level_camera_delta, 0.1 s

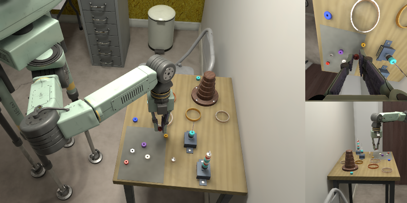R 34 786 544, 2 99 -16, 99 0 12, 14. Base. Camera 875, 1 77 64, 100 -1 0

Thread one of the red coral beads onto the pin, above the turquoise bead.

R515485499499481500496
